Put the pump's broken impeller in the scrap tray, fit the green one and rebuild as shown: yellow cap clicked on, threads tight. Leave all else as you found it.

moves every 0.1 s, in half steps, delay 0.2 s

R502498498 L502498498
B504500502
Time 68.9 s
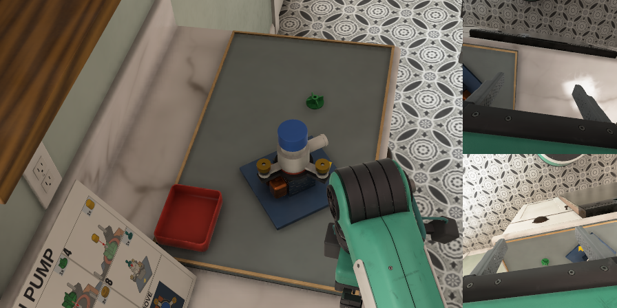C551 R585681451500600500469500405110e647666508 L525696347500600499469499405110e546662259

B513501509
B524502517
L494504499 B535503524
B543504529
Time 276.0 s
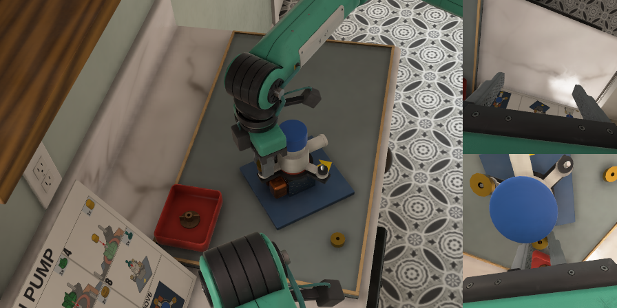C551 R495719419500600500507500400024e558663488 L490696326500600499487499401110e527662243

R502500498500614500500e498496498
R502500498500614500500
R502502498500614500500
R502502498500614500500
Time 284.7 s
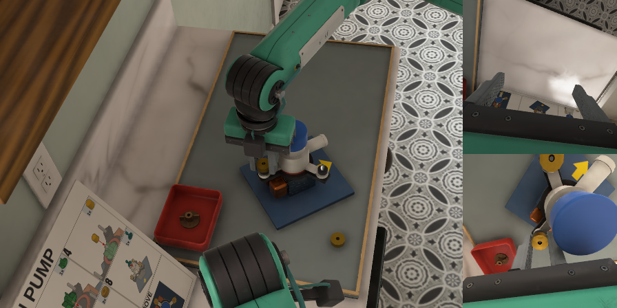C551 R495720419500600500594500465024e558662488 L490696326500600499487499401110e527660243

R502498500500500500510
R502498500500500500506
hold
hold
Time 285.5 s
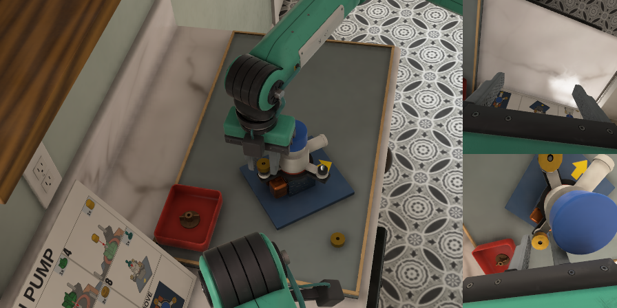C551 R495720419500600500597500477030e558662488 L490696326500600499487499401110e527660243

R502498500498382500500
R502498500498382500500e500498500
R502498500500380500500 Le496508506
R502498498500380502500
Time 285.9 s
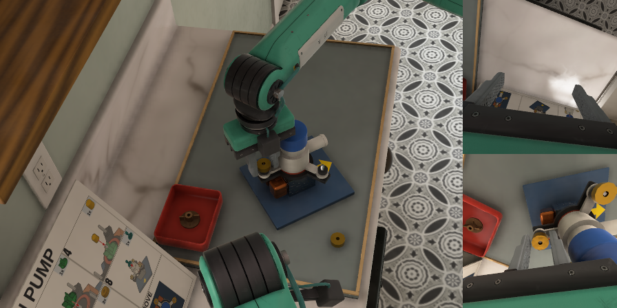C551 R495720420500600500581500559030e558662488 L490696326500600499487499401110e527660243

R502500498500380502500
R502498500500380500500
R504498500500382500500e500498500
R502498500498382500500
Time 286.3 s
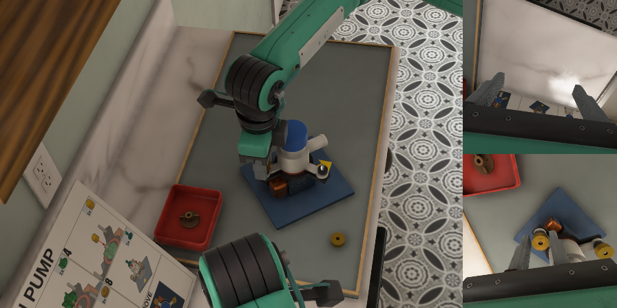C551 R495720419500600500492500600030e558663488 L490696326500600499487499401110e527661243

R502498500498380500500
R502498500500380500500
R502498500500380502500e500498500
R502498500498382500500
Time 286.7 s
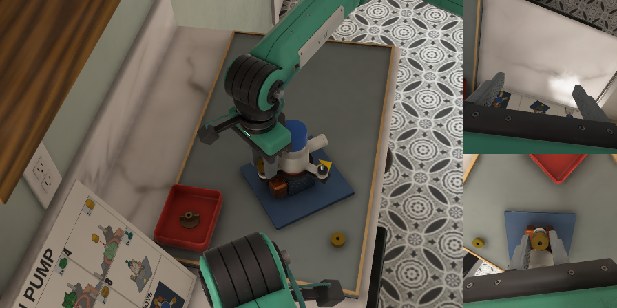C551 R495720419500600500424500565030e558663488 L490696326500600499487499401110e527661243

R504498500500382500500
R502498500500380500500
R502498500500380500500
R502498500500382500500e498500498
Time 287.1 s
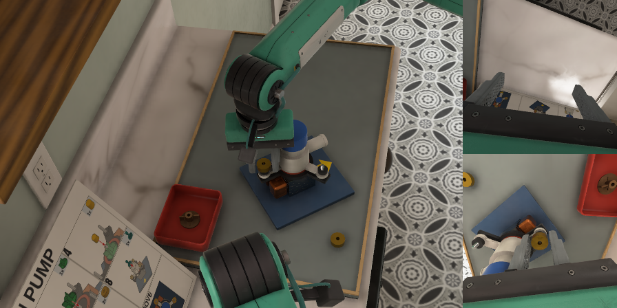C551 R495720419500600500402500481030e558663488 L490696326500600499487499401110e527661243

R502498500498382500500
R502498500498404500500
R504500500500434500470
R502498500500464500500
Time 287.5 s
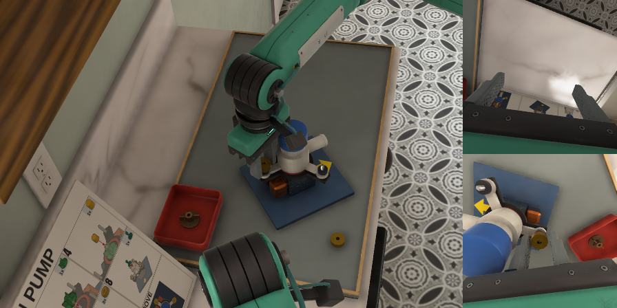C551 R495720419500600500447500415030e558663488 L490696326500600499487499401110e527661243

R502498498500486500500
hold
R502498500500504500500
R502498500500540500500
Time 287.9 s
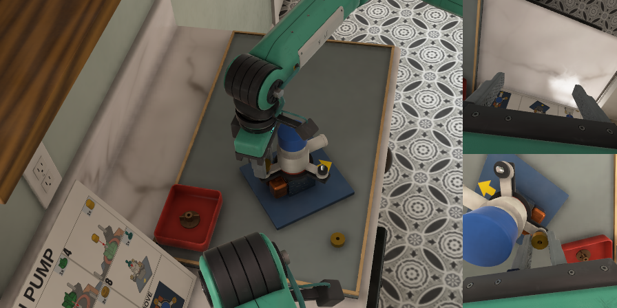C551 R495720420500600500462500407024e558664488 L490696326500600499487499401110e527661243

R502498500502584500500e496496496 Le498500504
R502498500502606500500
R502498498500612500500
R502498498500614500500
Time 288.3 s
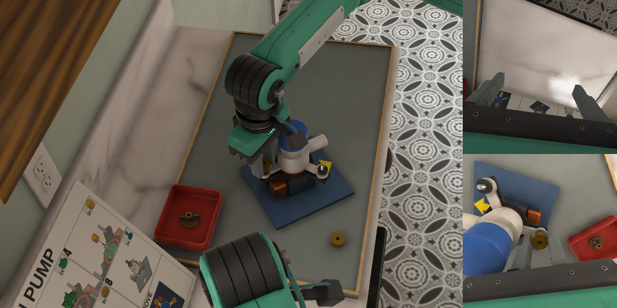C551 R495720420500600500422500438024e558663488 L490696326500600499487499401110e527660243

R502498498500614500500e498496498
R502498498500612500500 Le496506506
R502498498500612498500
R502498498500614498500
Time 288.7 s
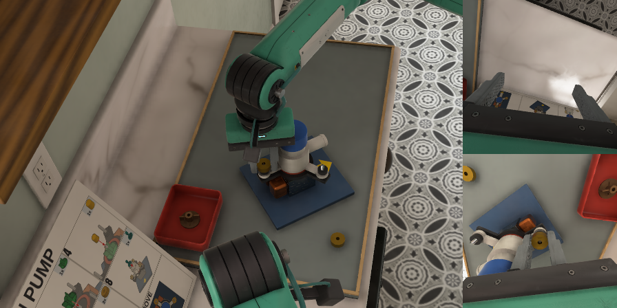C551 R495720420500600500402500518024e558663489 L490696326500600499487499401110e527660243

R500498498500614500500
R500498498500614500500e496496496 Le498500504
R500498498500614500500
R500498498500612500500
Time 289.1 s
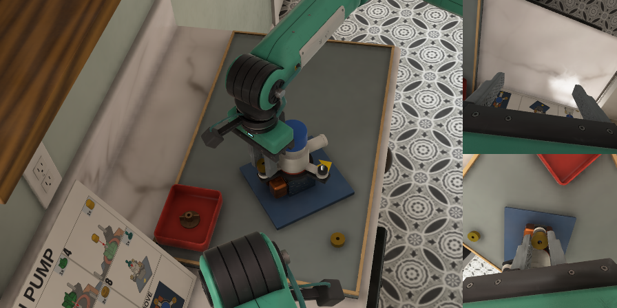C551 R495720420500600500459500591024e558663488 L490696326500600499487499401110e527661243

R500498500500612500500
R500498500500612500500
R500498500502614500500e496498496
R500498500502614500500
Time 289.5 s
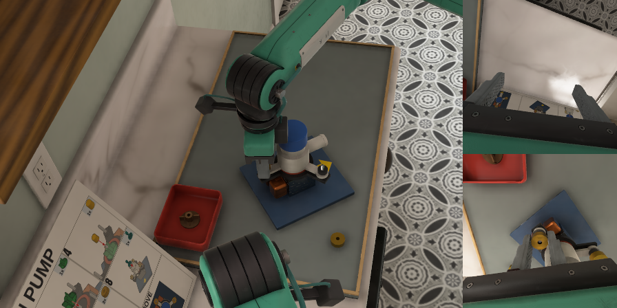C551 R495720419500600500530500595024e558663488 L490696326500600499487499401110e527661243

R500498500500614500500
R500500500500612498500e496496494
R500500500500612498500
R500500500502614500500
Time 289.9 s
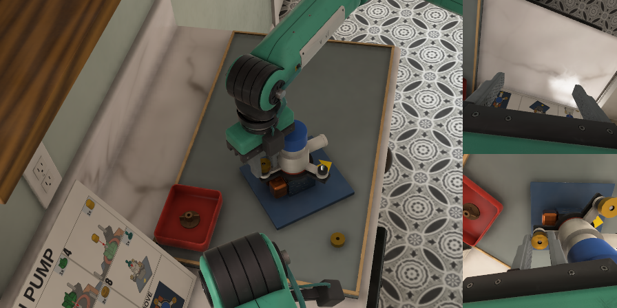C551 R495720419500600500595500530024e558662488 L490696326500600499487499401110e527661243

R502500500502610500500
R502500500500576500500
R502498500500530500500
hold
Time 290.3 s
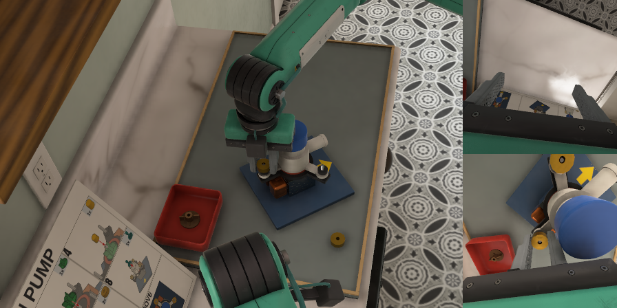C551 R495720419500600500595500468024e558662488 L490696326500600499487499401110e527661243

hold
R502498500500500500510
R502498500500500498506
hold
R502498500500500500500
hold
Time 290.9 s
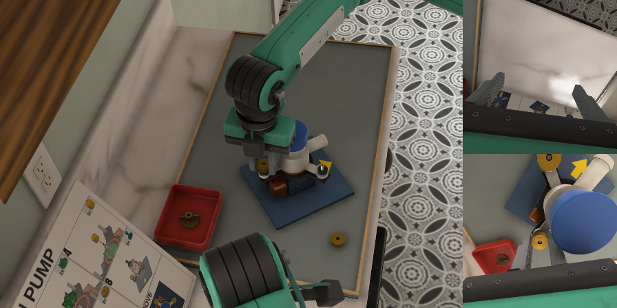C551 R495720419500600500594500465024e558662488 L490696326500600499487499401110e527661243

hold
R502498500500482500500
R502498500500436500500
R502500500500396500500
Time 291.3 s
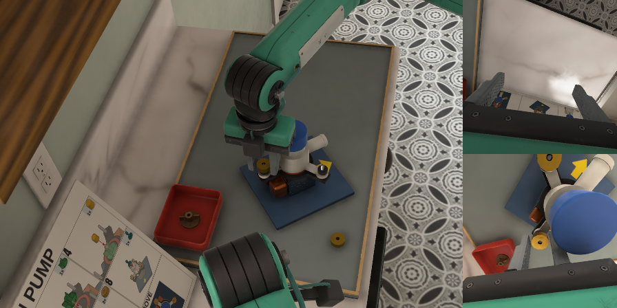C551 R495720419500600500595500470030e558662488 L490696326500600499487499401110e527661243

R502500500500382500500e498502498
R502498500500382500500
R502496500500380500500
R504498500498380500500e500500500
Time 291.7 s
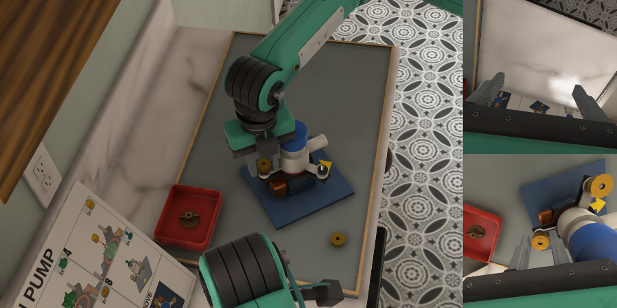C551 R495720419500600500581500559030e558662488 L490696326500600499487499401110e527661243

R502498500498380500500
R502498500500380502500
R502500500500380502500
R502498500500382500500
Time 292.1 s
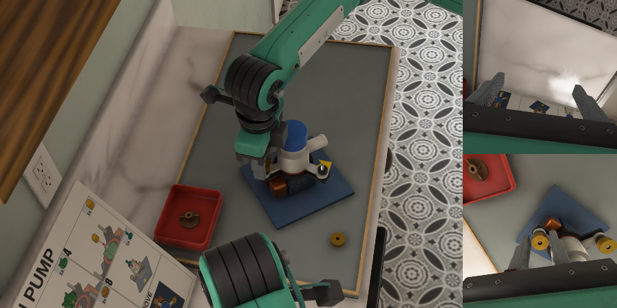C551 R495720419500600500514500599030e558663488 L490696326500600499487499401110e527660243

R502498500500382500500e496498496 Le498500504
R504498498498380500500
R504498500498380500500
R502498500500382500500
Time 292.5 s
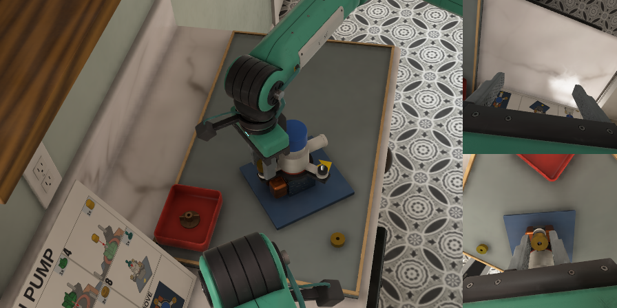C551 R495720419500600500432500573030e558663488 L490696326500600499487499401110e527660243

R502498500500382500500
R502498500500380500500e496500496
R502498500500380500500 Le496506506
R502498500498380500500
